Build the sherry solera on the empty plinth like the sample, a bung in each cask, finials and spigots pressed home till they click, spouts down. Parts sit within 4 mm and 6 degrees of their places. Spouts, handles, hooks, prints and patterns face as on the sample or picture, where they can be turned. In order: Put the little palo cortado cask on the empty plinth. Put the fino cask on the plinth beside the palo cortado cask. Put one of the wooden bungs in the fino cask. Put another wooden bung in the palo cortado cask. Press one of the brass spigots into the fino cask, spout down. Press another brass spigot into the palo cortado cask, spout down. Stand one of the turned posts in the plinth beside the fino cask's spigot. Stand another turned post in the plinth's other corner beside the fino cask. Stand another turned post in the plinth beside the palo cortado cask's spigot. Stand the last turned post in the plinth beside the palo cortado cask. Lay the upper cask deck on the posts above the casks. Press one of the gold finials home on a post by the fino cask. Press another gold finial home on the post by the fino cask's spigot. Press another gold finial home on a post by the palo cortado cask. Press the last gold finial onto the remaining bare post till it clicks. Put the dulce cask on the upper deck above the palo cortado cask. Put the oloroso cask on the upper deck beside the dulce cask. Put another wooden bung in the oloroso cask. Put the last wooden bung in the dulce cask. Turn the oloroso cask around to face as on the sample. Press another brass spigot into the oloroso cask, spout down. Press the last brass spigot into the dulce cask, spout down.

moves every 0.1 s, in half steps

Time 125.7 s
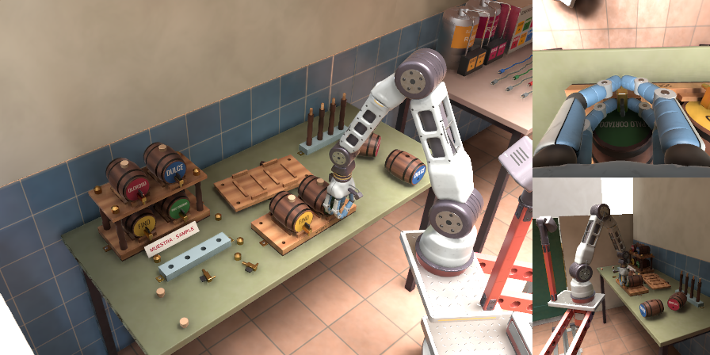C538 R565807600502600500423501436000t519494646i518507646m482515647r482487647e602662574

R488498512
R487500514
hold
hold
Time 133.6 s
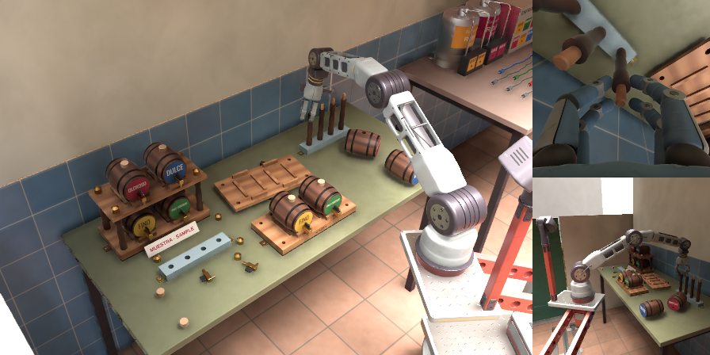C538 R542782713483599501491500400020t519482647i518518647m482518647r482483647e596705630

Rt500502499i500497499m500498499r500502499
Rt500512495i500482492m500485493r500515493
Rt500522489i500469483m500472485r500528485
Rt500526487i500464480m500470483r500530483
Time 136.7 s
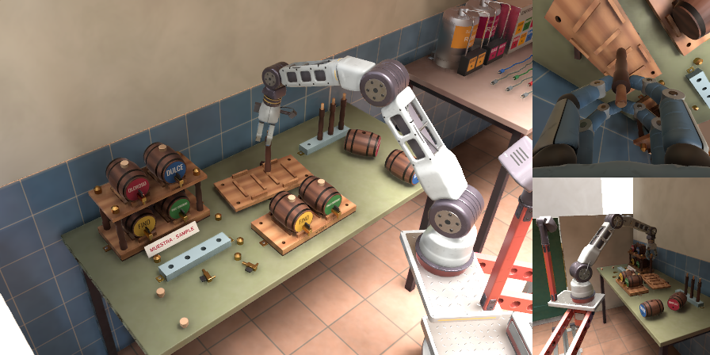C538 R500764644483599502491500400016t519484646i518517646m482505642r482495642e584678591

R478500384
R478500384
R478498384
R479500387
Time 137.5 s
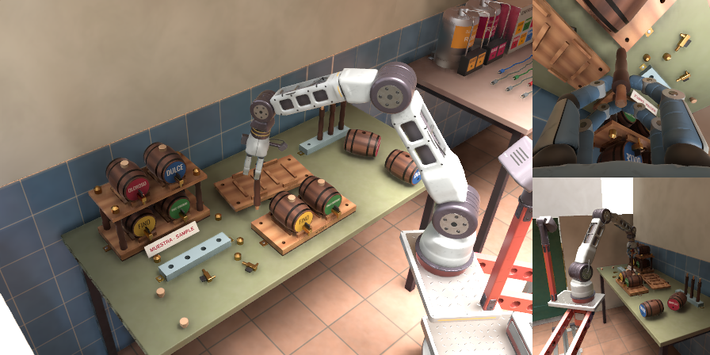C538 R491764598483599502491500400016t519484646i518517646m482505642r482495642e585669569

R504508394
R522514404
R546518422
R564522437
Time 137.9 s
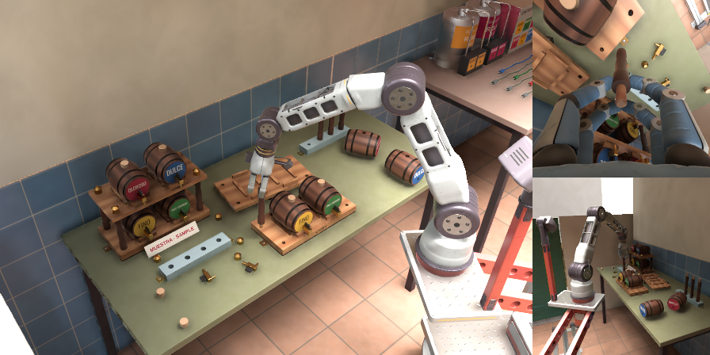C538 R497767580483598502491501400016t519484646i518517646m482505642r482495642e589665560

R573524456
R573524470
R565520483
R553518489
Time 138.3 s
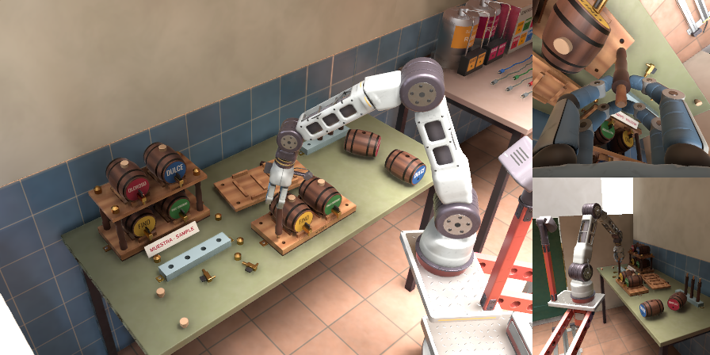C538 R511772574483598502491500400016t519484646i518517646m482505642r482495642e599660557

R531520494
R514522498
R502516501
hold
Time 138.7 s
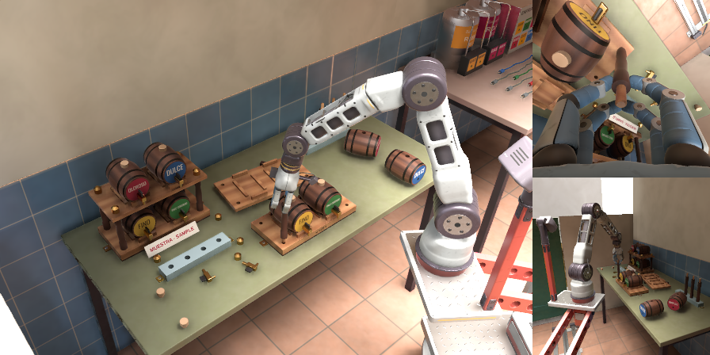C538 R514775573483599502491500400016t519484646i518517646m482505642r482495642e600660557

hold
hold
R500502500
R500506500
R500506500
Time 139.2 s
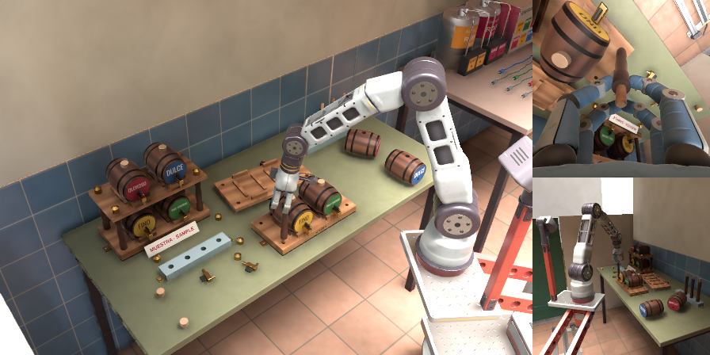C538 R514776573483599502491500400016t519484646i518517646m482505642r482495642e600660557

R500506500
R500506500
R500506500
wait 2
R500508500
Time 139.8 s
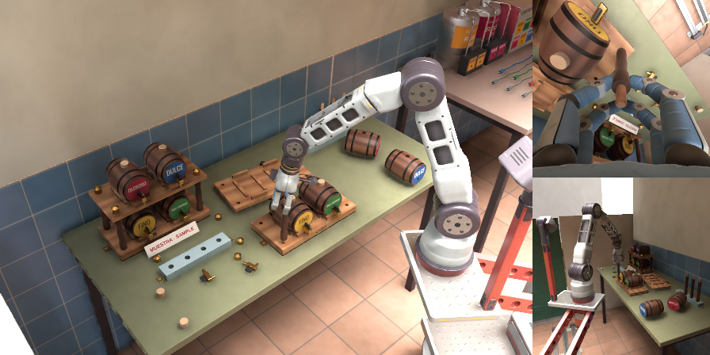C538 R514777573483599502491500400016t519484646i518517646m482505642r482495642e599660557

R498514499
R498520499
R499522497
R501526498t500522489i501468484m500481489r500519489
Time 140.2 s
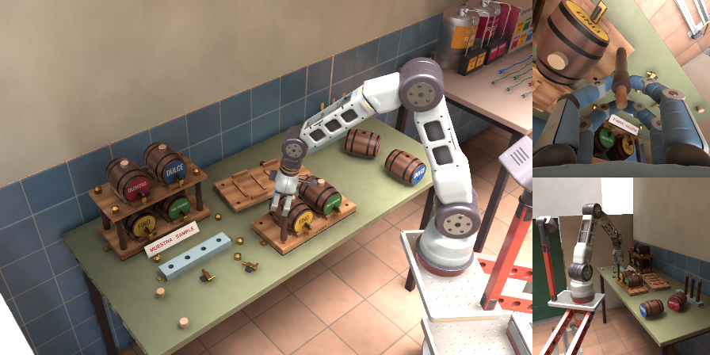C538 R514778573483599502491500400016t519485646i518517646m482505642r482495642e598660557

R501530498i500467483m500480489
R501530498t500523489i500466482m500479488r500520488
R501530498t500524489i500464482m500478487r500522487
R503528499t500525488i500462480m500476485r500524485
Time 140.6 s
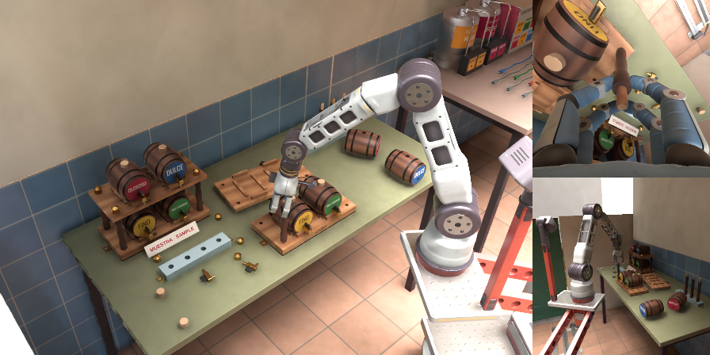C538 R514780573483599502491500400016t518485645i518517645m482505642r482495642e597661557

Rt500526487i500462479m500475484
hold
R500520500m500476485
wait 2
R501510498t500513495i500479492m500487493r500513493
R503502499t500499500i500499500m500499500r500501500
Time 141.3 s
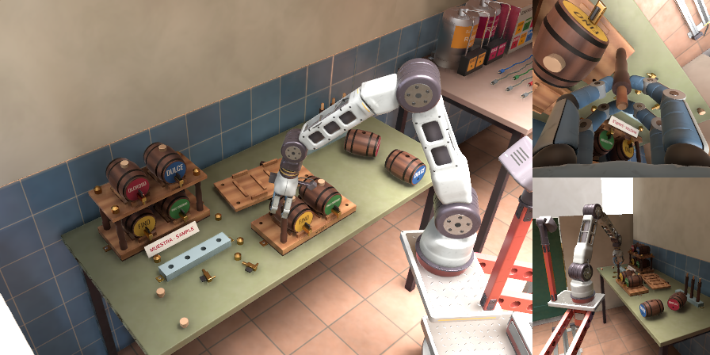C538 R514780573484599502491500400016t518485645i518517646m482505642r482495642e597661557

R500502500i500500501m500501500r500499500
R500502500i500501500
Rt500500499m500500499r500500499
Rm500500499r500499500
Rt500496500i500504499m500504500r500495500
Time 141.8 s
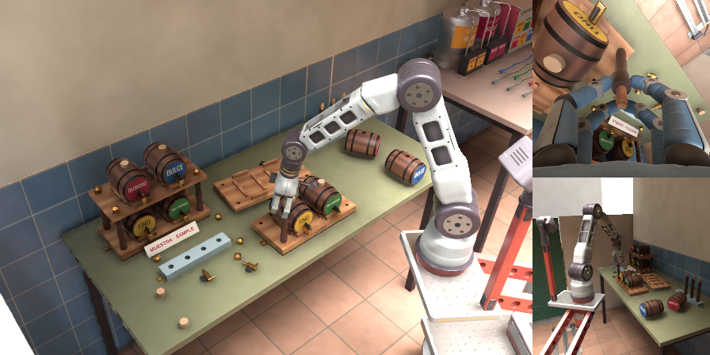C538 R514780573483599502491500400021t518482645i518519646m482507643r482492643e597661557

Rt500490501i500509500m500515503r500486503
Rt500487501i500512500m500518503r500482503
Rt500492501i500507501m500516503r500485503
Rt500498501i500502501r500491502
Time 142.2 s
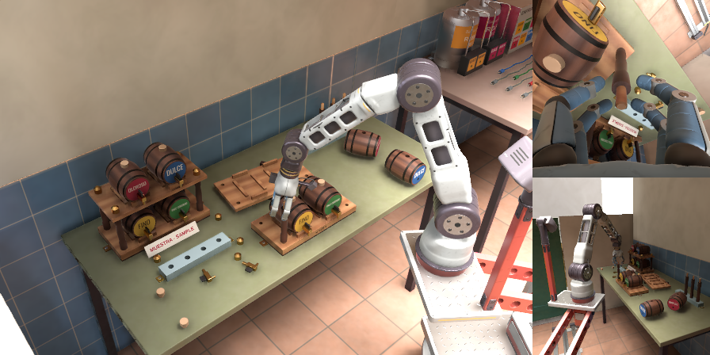C538 R514780573483599502491500400043t518470646i518529646m482523645r482476646e597661557

Rm500505501r500495501
hold
hold
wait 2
R500480500t500503500i500497500m500498500r500503500
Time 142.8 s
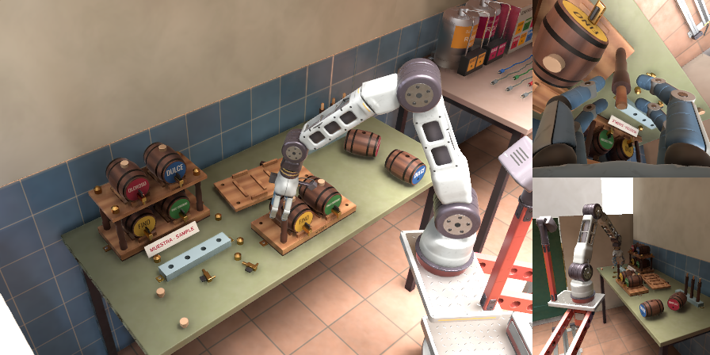C538 R514780573483599502491500400041t518471647i518528647m482528646r482472647e597661557

R500462500t500506500i500494500m500495500r500505500
R500446500r500505500
R500448500t500506500i500494500m500496500r500505500
R500450500t500506500i500494500m500496500r500505500
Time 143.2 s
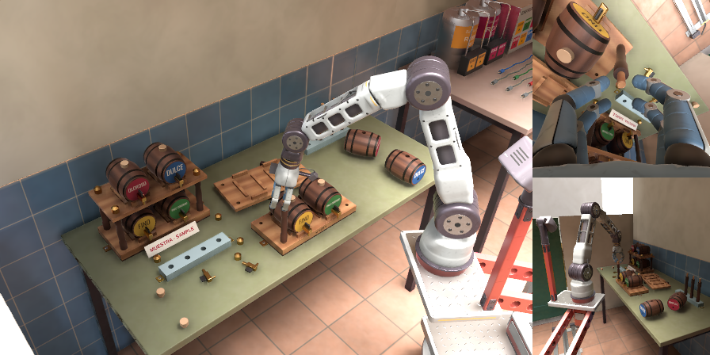C538 R514770573483599502491500400027t518479647i518522647m482523646r482477647e602659556

R500458500t500506500i500494500m500496500r500505500
R500478500t500506500i500494500m500496500r500505500
R500496500t500506500i500494500m500496500r500505500
R498506499t500506500i500494500m500496500r500505500
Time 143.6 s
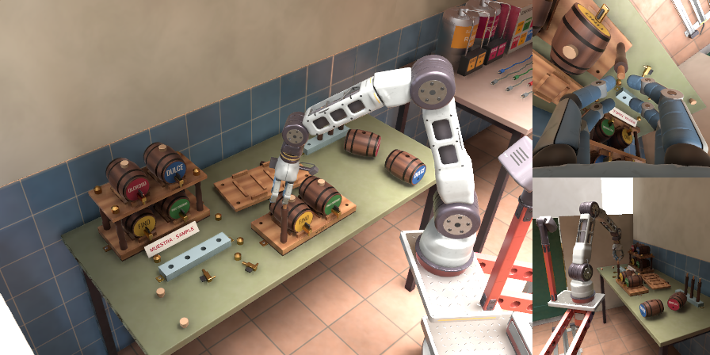C538 R514766573483599502491500400012t518487647i518515647m482518646r482483647e604658556

R500506500t500506500i500494500m500496500r500505500
R499506502t500506500i500494500m500496500r500505500
R500506500t500506500i500494500m500496500r500505500
Rt500505500i500494500m500496501r500505500
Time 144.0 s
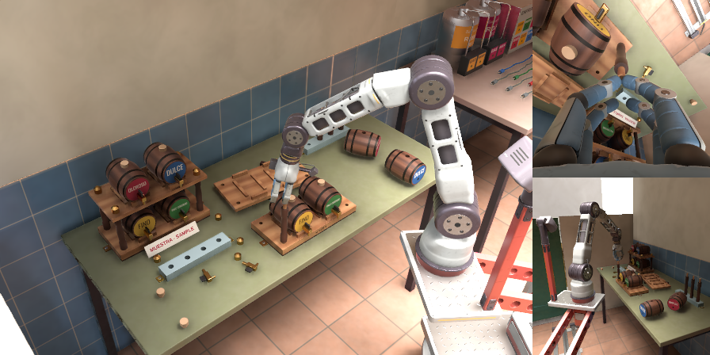C538 R514767573483599502491500400000t518494647i518508647m482514646r482489647e604658556

R500502500m500496501r500505500
Ri500496499m500495500r500505500
Rm500494499r500505500
Rm500494500
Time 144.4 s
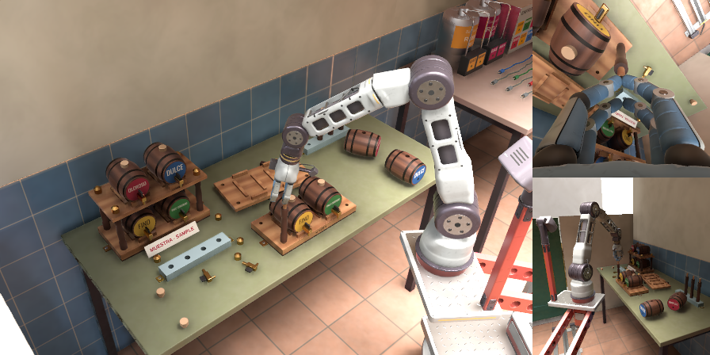C538 R514767573483599502491500400000t518494648i518508648m482508647r482494647e604658556

R500500500t500507497i500489496m500492497r500507497
Rt500511494i500482491m500486493r500514492
Rt500517492i500476488m500481489r500520489
R500506500t500516492
R500512500i500476487m500481490r500519489
R500518500t500512495i500481491m500487494r500514493
R500522500t500507497i500487495m500493497r500508497
R500528500
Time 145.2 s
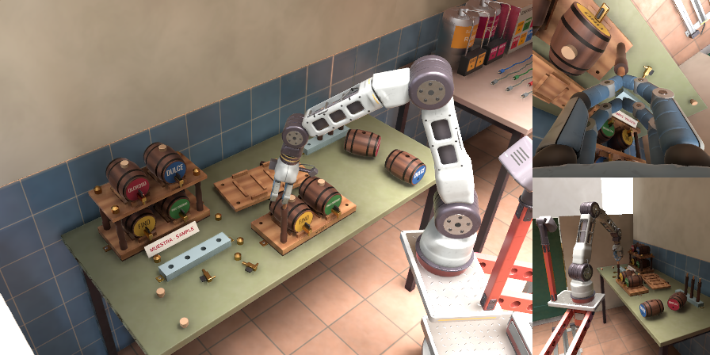C538 R514767573483599502491500400000t518496647i518507648m482507646r482495646e603658556

R500532500
R501536498r500508496
R503538499
R503538499
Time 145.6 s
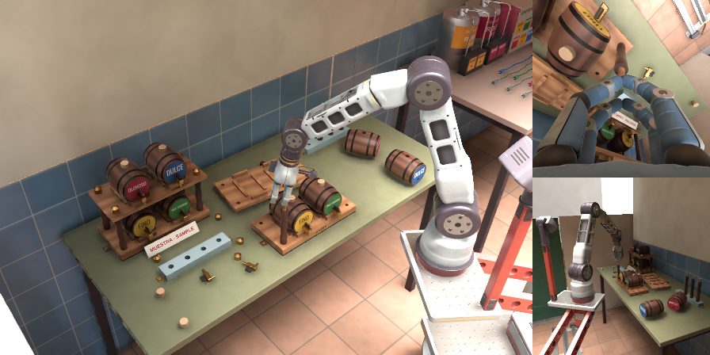C538 R513770573483599502491500400000t518496647i518507648m482507646r482495646e602659556

R502534501
hold
R501528498t500509496i500485493m500490495r500510495
R501522498t500510496i500483493m500489495r500512495
R503516499t500511496i500482492m500487494r500513494
R503510499t500512495i500481491m500486493r500514493
R503506499i500479490m500485492r500515492
Rt500513493i500478489m500484491r500516491
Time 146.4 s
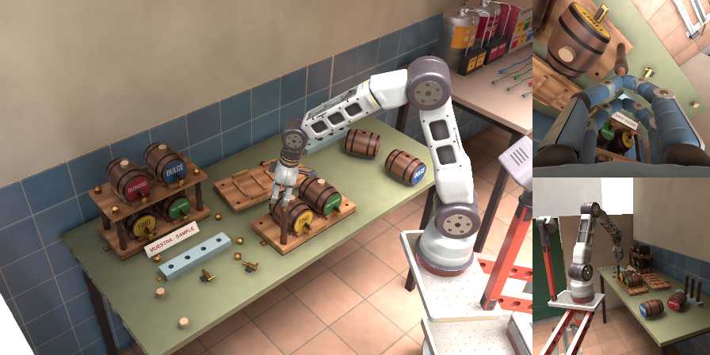C538 R514770573483599502491500400000t518496647i518508648m482506646r482496646e602659556

Rt500514493i500477489m500483491r500518491
Rt500515493i500476488m500482491r500519490
Rt500516492i500474487m500480490r500520489
R502504501
R502492501t500507495i500484491m500489494r500510493
R502476505t500491499i500504497m500506499r500492499
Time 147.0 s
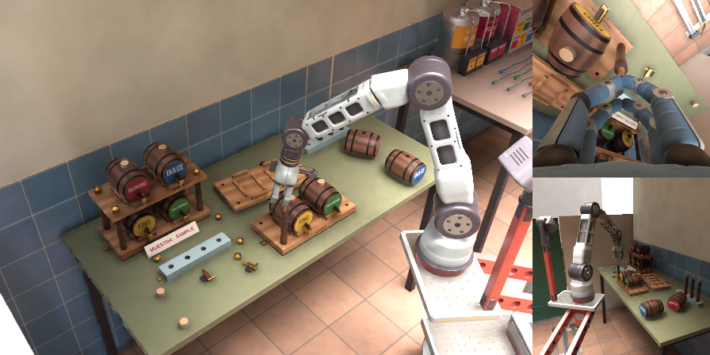C538 R514769573483599502491500400000t518495647i518506647m482507646r482495645e603659556

R507470523t500480500i500518499m500518501r500480501
R512476545t500481500i500520500m500519501r500479501
R518486572t500486500r500485501
R523490590
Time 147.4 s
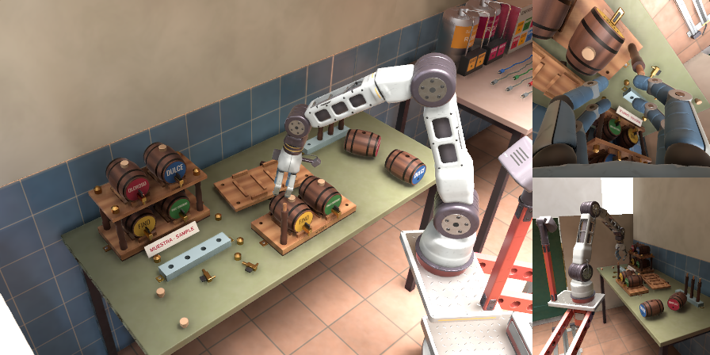C538 R517764583483599501491500400034t518475646i518525646m482525646r482475646e606658558

R529496605
R532498613
R532500618
R533500616
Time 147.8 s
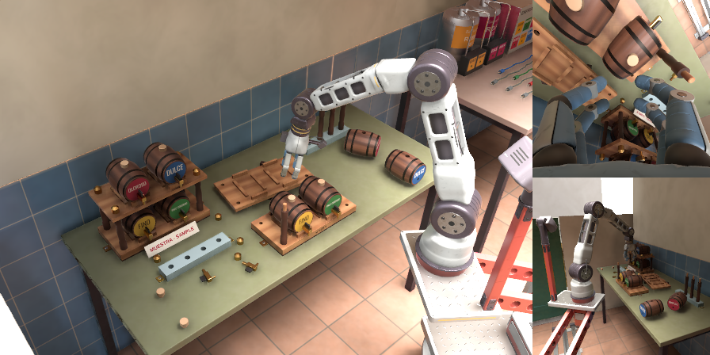C538 R523764606483599501491499400037t518473646i518526646m482526646r482474646e607658565

R531500615
R531502615
R530500617
R533500616
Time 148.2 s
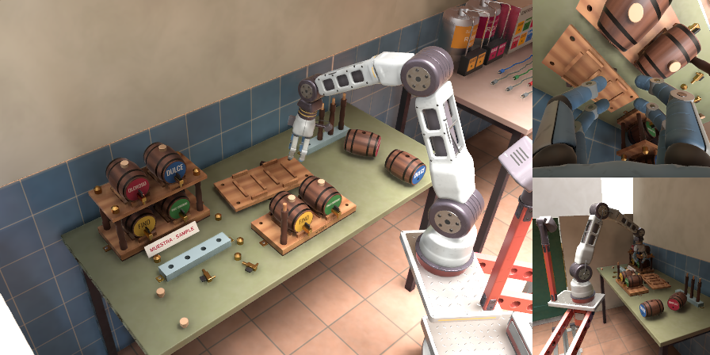C538 R529764629483599501491499400037t518473646i518526646m482526646r482474646e606660575

R533500616
R533502616
R531502615
R531500615
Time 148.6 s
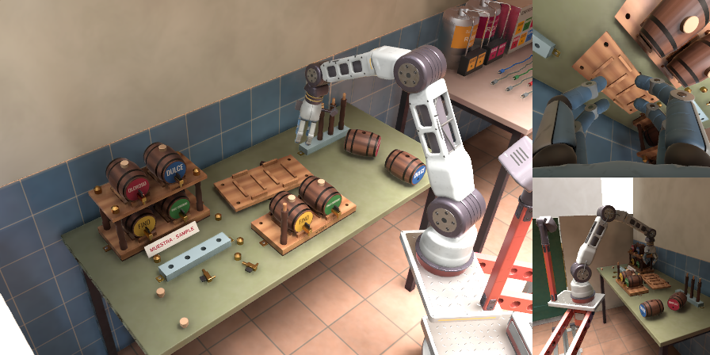C538 R536764652483599501491499400037t518473646i518526646m482526646r482474646e605665586

R531500615
R531500615
R531502615
R531502615
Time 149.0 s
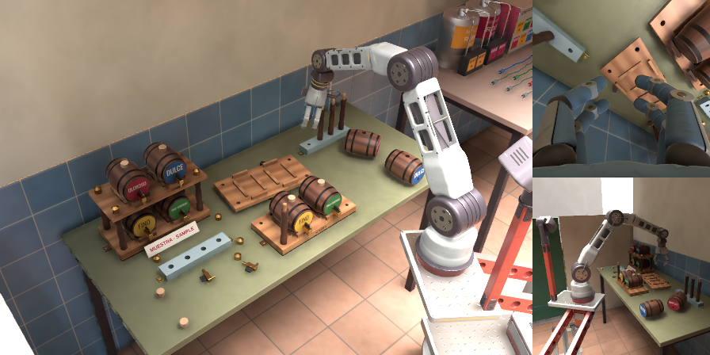C538 R542764676483599501491499400037t518473646i518526646m482526646r482474646e604672600

R531502615
R532500613
R532502613
R532502613
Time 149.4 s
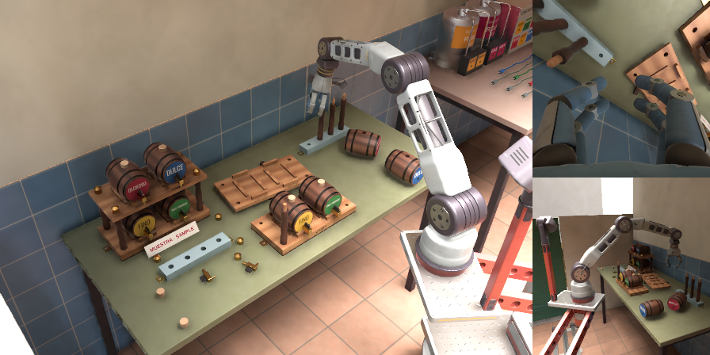C538 R549764699483599501491499400037t518473646i518526646m482526646r482474646e603683615

R530506608
R528508598
R522512582
R519516566
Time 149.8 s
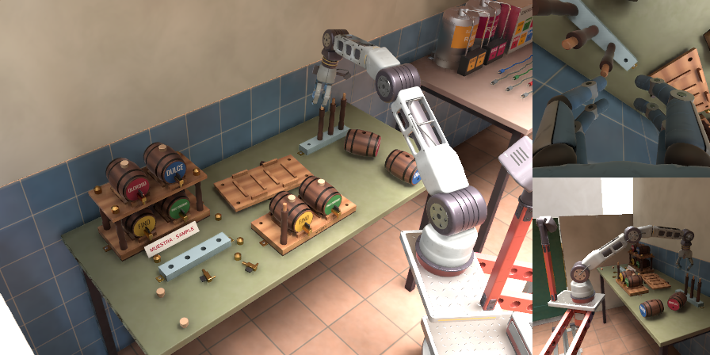C538 R554766718483599501491499400037t518473646i518526646m482526646r482474646e603700630

R513520543
R508522526
R501514512
hold
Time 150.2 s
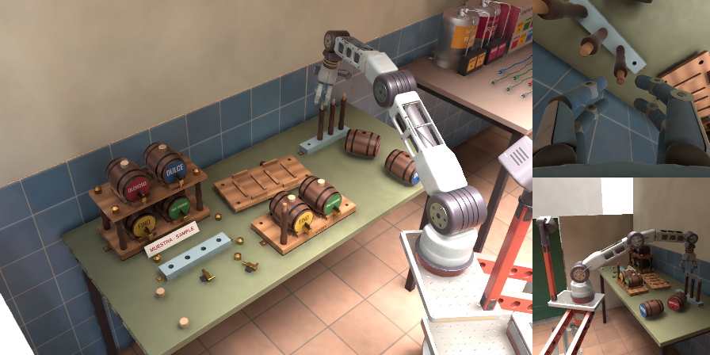C538 R555769722483599501491499400037t518473646i518526646m482526646r482474646e603708635

R500500500
hold
hold
R497506501
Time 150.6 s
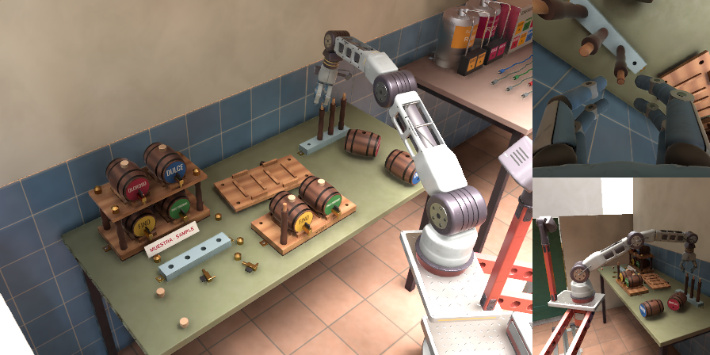C538 R555769722483599501491500400037t518473646i518526646m482526646r482474646e603708635

R497514501
R495526502
R496534500
R496540500
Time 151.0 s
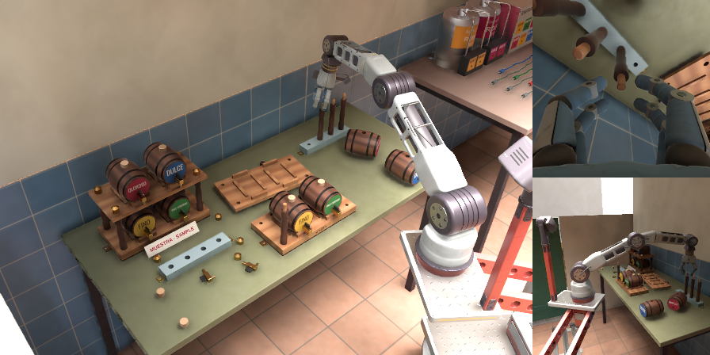C538 R555775723483599501491500400037t518473646i518526646m482526646r482474646e602709635

R496536500
R496532500
R497526501
R500518500
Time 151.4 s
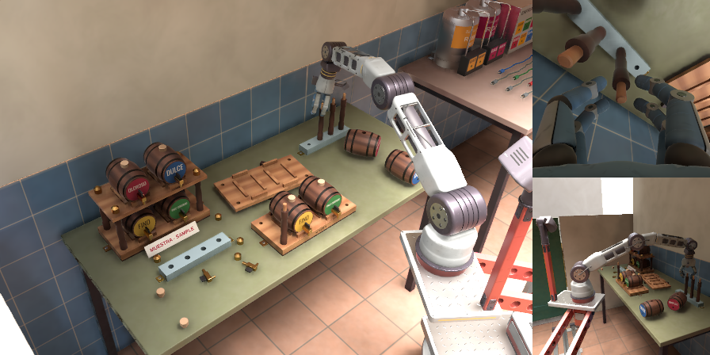C538 R554781723483599501491500400037t518473646i518526646m482526646r482474646e602710636

R498512499
hold
R500502500
hold
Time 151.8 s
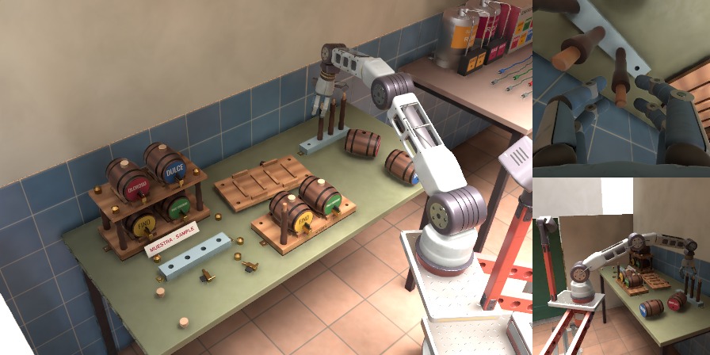C538 R554782723483599501491500400037t518473646i518526646m482526646r482474646e602710636

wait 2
Rt500503500i500497500m500497500r500503500
Rt500506500i500494500m500494500r500506500
Rt500509500i500491500m500491500r500509500
Rt500510500i500489500m500489500r500511500
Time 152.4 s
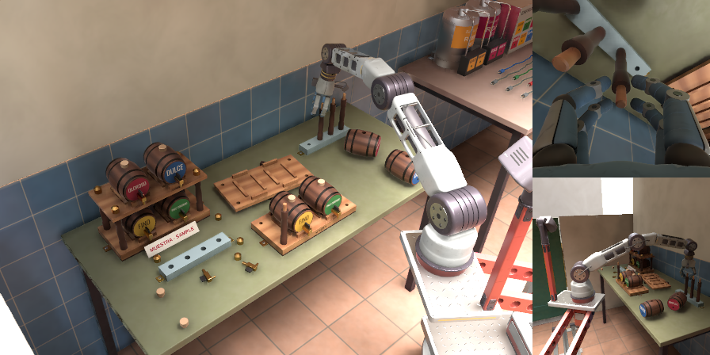C538 R554782723483599501491500400023t518481646i518520646m482519646r482481646e602710636

Rt500503499i500495499m500495499r500505499
Rt500511495i500482493m500483493r500517493
Rt500521489i500469483m500471484r500529484
Rt500527486i500463478m500468480r500532480
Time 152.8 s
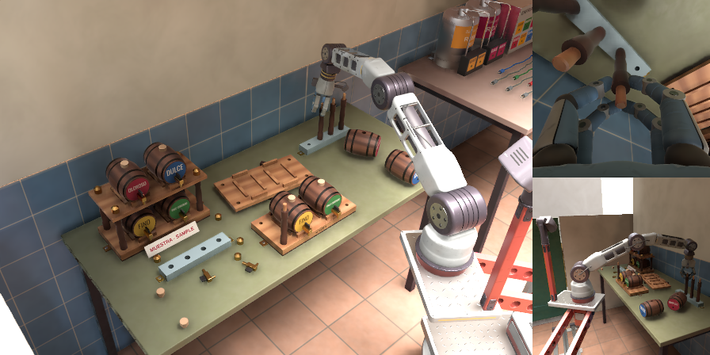C538 R554782723483599501491500400016t518484645i518516645m482505641r482495641e602710636

Rm500475484r500525484
Rt501527486i500463478m500475484r500525484
hold
hold
